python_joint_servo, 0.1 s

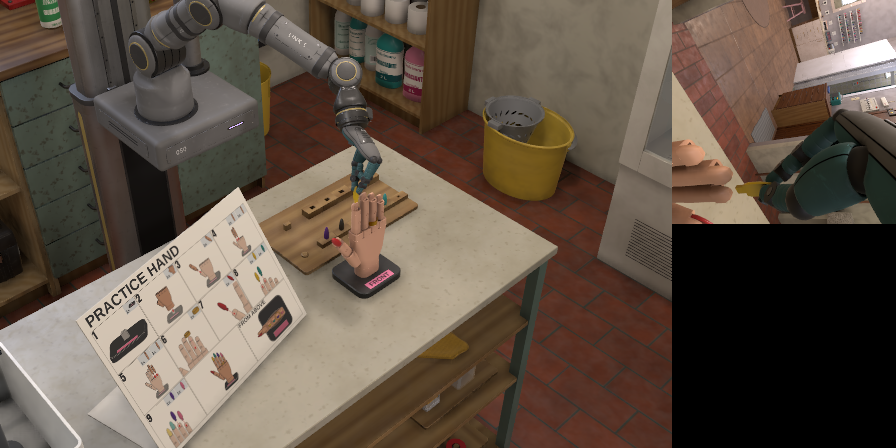R joints -5 43 15 72 -68 46 52, 665 48 253, 9 -45 -89, 99 -7 14, 0, tips 13 31 105, 14 44 106, 5 37 57. Torso joints 591. Base. Camera 1618 -879 1251, -57 52 -63, 67 74 0
arm.servo_j([-0.095, 0.744, 0.256, 1.254, -1.195, 0.804, 0.902])
arm.gripper.move(0.000)
arm.move_thumb(0.013, 0.031, 0.105)
arm.move_index(0.014, 0.044, 0.106)
arm.move_middle(0.005, 0.037, 0.057)
torso.move(0.591)
base.move(0.000, 0.000, 0.000)

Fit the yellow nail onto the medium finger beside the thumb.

arm.servo_j([-0.097, 0.743, 0.254, 1.261, -1.200, 0.800, 0.911])
arm.move_thumb(0.014, 0.038, 0.103)
arm.move_index(0.015, 0.038, 0.104)
